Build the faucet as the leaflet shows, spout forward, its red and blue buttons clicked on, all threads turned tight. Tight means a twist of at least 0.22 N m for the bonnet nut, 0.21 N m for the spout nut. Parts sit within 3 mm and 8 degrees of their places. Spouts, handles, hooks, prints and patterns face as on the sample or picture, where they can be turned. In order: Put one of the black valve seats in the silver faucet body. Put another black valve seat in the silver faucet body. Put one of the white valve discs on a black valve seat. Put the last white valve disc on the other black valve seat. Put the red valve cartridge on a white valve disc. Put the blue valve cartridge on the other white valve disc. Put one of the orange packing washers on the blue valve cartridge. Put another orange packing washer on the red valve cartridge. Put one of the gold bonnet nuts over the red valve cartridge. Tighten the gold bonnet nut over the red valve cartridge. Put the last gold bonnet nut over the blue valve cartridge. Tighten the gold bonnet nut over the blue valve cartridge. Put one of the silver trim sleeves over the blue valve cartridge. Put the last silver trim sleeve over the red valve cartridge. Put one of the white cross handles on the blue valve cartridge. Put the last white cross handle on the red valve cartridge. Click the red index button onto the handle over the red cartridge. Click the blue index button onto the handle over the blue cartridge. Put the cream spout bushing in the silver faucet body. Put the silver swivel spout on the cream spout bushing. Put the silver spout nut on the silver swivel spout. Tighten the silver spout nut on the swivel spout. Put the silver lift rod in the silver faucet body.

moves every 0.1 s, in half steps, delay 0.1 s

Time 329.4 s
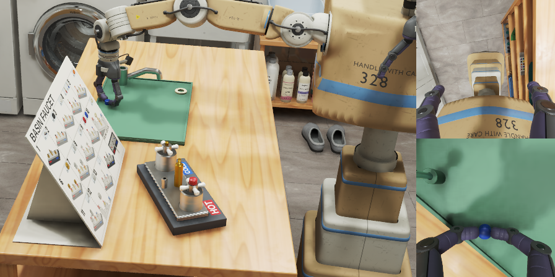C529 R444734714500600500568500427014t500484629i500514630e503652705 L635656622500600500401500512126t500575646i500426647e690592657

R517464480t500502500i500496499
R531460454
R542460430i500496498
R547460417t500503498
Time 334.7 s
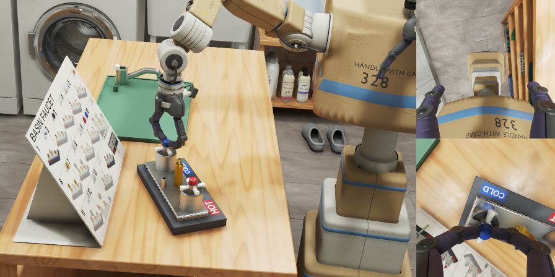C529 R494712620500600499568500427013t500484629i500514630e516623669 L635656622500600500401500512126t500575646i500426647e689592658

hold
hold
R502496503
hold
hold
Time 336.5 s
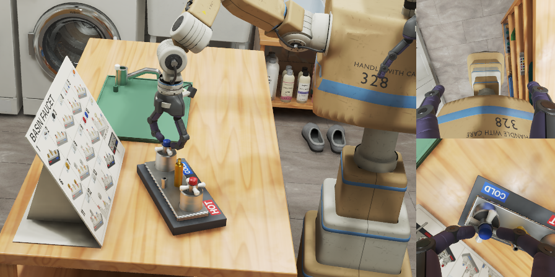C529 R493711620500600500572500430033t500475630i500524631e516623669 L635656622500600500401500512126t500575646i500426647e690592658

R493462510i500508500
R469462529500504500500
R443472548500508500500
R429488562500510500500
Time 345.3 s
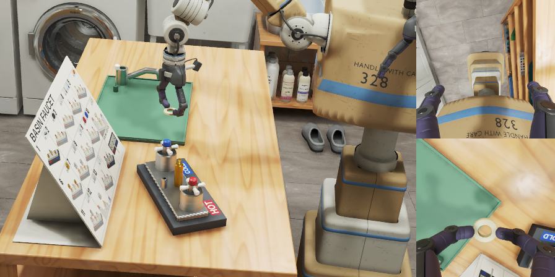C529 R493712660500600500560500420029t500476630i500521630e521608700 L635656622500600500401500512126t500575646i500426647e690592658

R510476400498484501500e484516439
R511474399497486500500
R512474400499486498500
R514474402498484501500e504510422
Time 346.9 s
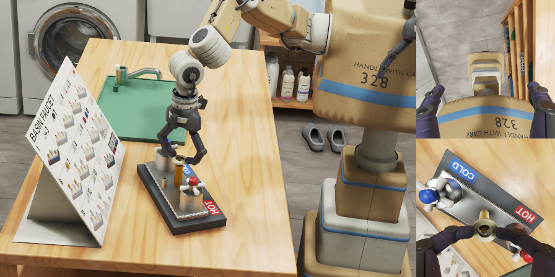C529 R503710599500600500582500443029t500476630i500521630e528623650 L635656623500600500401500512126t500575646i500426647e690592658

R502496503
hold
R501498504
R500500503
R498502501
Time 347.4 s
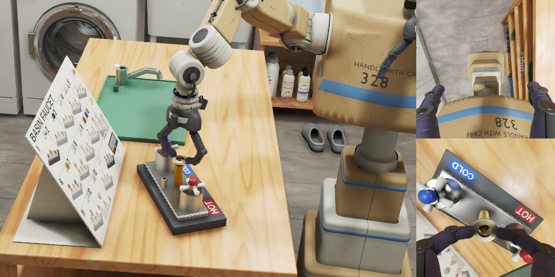C529 R503711599500600500582499443029t500476630i500521630e528623650 L635656622500600500401500512126t500575646i500426647e690592658

R500504503
R502508503
R502508503
R502506503
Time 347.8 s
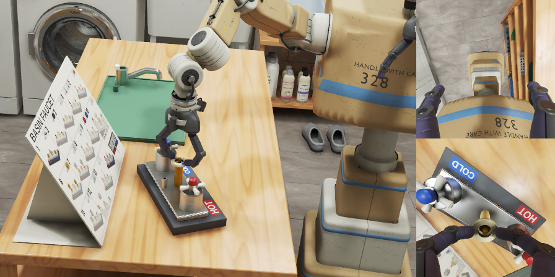C529 R502712599500600500582500443029t500476630i500521630e528624650 L635656622500600500401500512126t500575646i500426647e690592658

R504506502
R504508502
R502508503
R502508503
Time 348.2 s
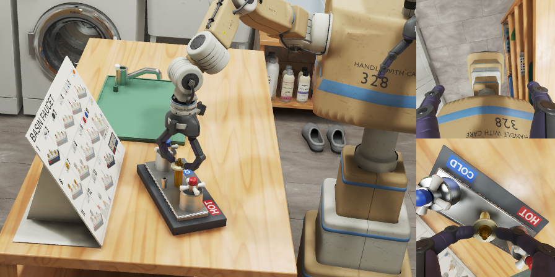C529 R502715599500600500582500443029t500476630i500521630e527625650 L635656622500600500401500512126t500575646i500426647e690592658

R502508503
R502506503t500515491i500479490
R504506502
R503508500
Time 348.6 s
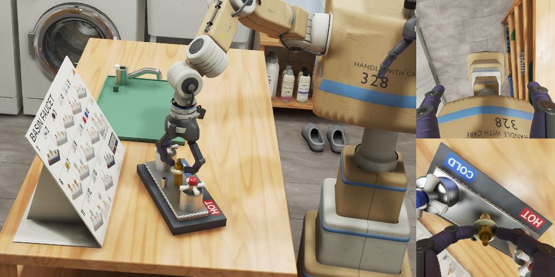C529 R502717599500600500582499443029t500477630i500522631e526626650 L635656622500600500401500512126t500575646i500426647e690592658

R501508502
R502508503
R502506503
R502506503
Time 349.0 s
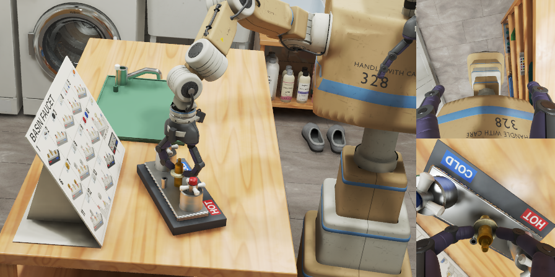C529 R502720599500600500582500443028t500477630i500522631e526628649 L635656622500600500401500512126t500575646i500426647e690592658

R504508502
R504508502
R502508503
R501506502
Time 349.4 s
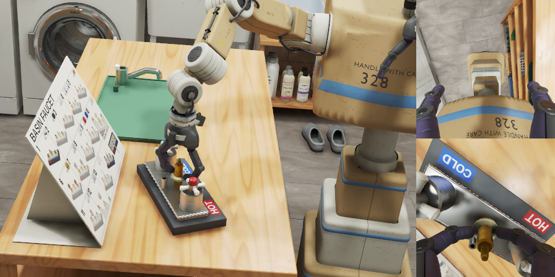C529 R502722599500600500582500443028t500477630i500522631e525629649 L635656622500600500401500512126t500575646i500426647e690592658

R502508503
R504508502
R502506503
R502506503
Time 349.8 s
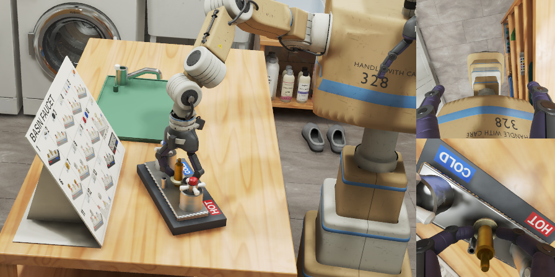C529 R502725599500600500582500443028t500477630i500522631e525630649 L635656622500600500401500512126t500575646i500426647e690592658

R502508503
R503508500
R503506500
R502506503
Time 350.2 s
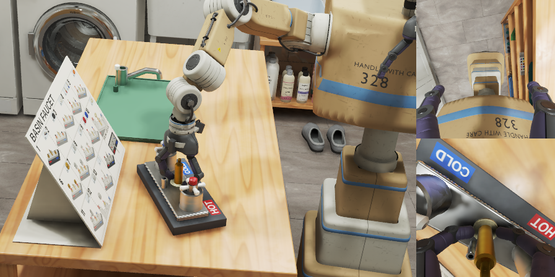C529 R502727599500600500582500442028t500477630i500522631e525632648 L635656622500600500401500512126t500575646i500426647e690592658

R502508503
R502510503
R501496502t500514493i500479489
hold
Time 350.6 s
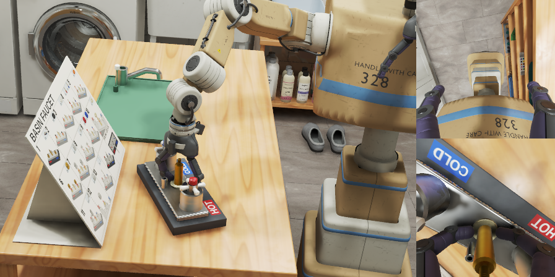C529 R502727599500600499582499443029t500476629i500521630e525632648 L635656623500600500401500512126t500575646i500426647e690592658

hold
hold
hold
hold
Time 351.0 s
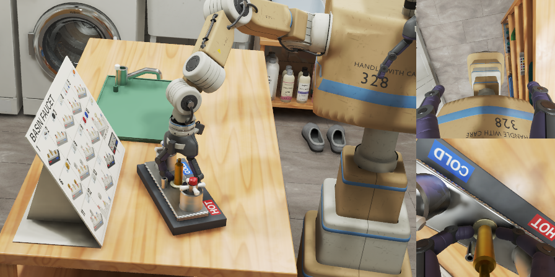C529 R502727599500600500582499443029t500476630i500521631e525632648 L635656622500600500401500512126t500575646i500426647e690592658

R502496503501498502500t500508496i500489495
R502496503501496502500t500499500i500499500
R502496503500496500500t500498500i500502500
R502496503500496500500t500495500i500505500
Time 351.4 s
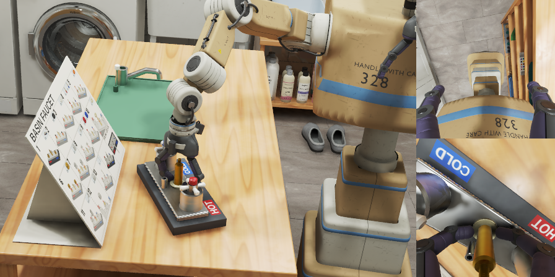C529 R502727599500600500583500444029t500475630i500521631e525632648 L635656622500600500401500512126t500575646i500426647e690592658

R502496503500496500500t500491500i500511500
R504496502500496500500t500494500i500509500
R504496502500496500500i500505500
hold
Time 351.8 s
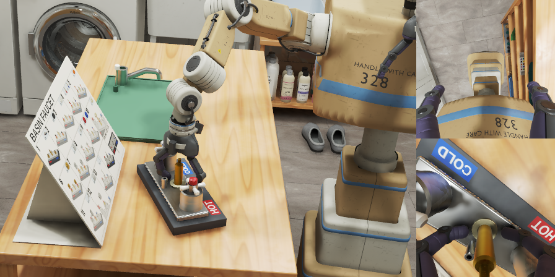C529 R502727599500600500585500447046t500468630i500531631e525631648 L635656622500600500401500512126t500575646i500426647e690592658

hold
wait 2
R504496505
hold
R502494503
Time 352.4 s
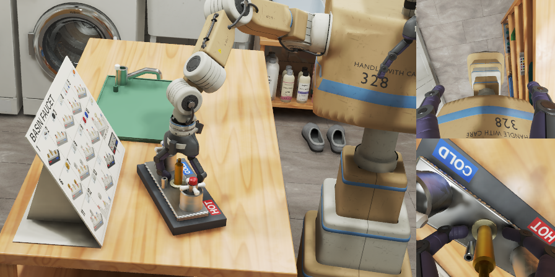C529 R502727599500600500585500447046t500468630i500531631e525631648 L635656622500600500401500512126t500575646i500426647e690592658

hold
hold
L504496502
R502486503e500494497 L502486503e496490501
R502468503e502476499 L502470503e498472504
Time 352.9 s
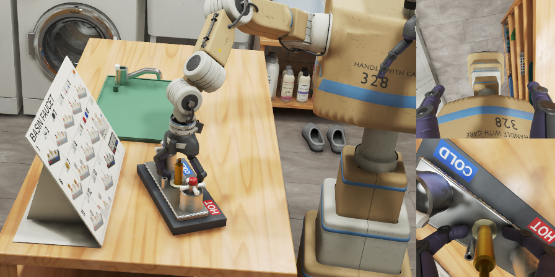C529 R502726599500600500585500447046t500468630i500531631e525630648 L635655622500600500401500512126t500575646i500426647e690591658

R504454502e503464498 L502458503e498460504
R504454502e504464495 L504458502e498458501
R502464503e504472495 L504466502e497466500
R501480502e504484495 L504480502e496480498
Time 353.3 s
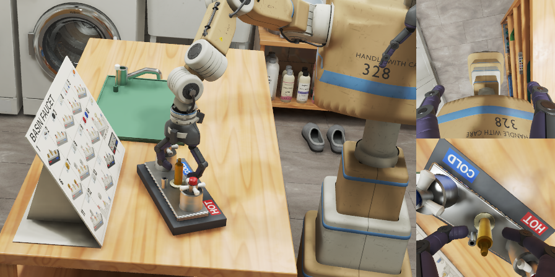C529 R503717599500600500585500447046t500468630i500531631e525622648 L635646622500600500401500512126t500575646i500426647e690582659

Le496496498
hold
hold
hold
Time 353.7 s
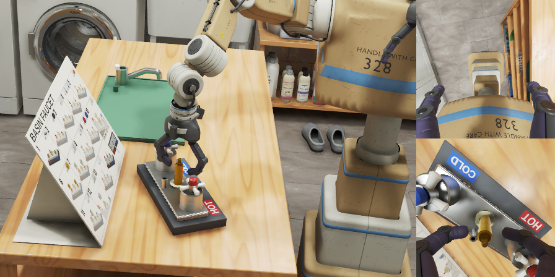C529 R502717599500600500585500447046t500468630i500531631e526621648 L635646622500600500401500512126t500575646i500426647e691581660

R502474503
R500452507
R495442529500498500500
R487442555500494500500
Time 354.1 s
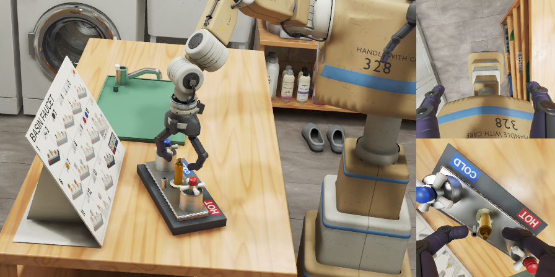C529 R502709601500600500585500448046t500468630i500531631e526616651 L635646622500600500401500512126t500575646i500426647e691581660

R475458579500492500500
R466478598500492500500
R467490605500490500500
R467492605501488502500 L503498500
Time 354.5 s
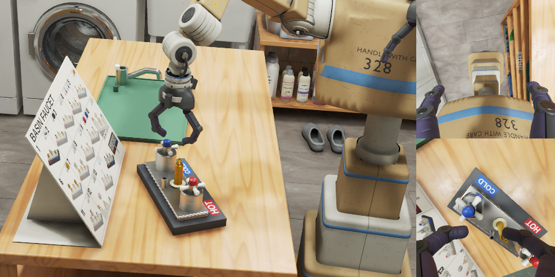C529 R495704620500600499588499453046t500468630i500531631e518609669 L635646623500600500401500512126t500575646i500426647e691581659

R467492605503490500500
R467492605503490500500
R465492607501490502500
R467494608501490502500
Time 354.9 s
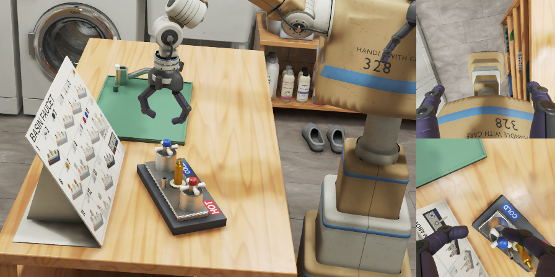C529 R488703640500600499592499460046t500468630i500531631e514608688 L635646622500600500401500512126t500575646i500426647e691581659

R465496607503490500500
R465496607503490500500
R467496605501490502500
R467496605501488502500
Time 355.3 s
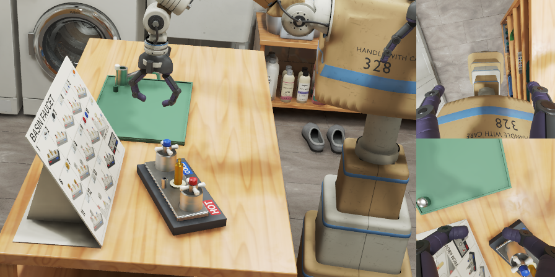C529 R480703662500600499594499467046t500468630i500531631e515607703 L635646622500600500401500512126t500575646i500426647e691581659

R465498607503490500500
R465498607503490500500
R466500604501490502500
R466502604501490502500
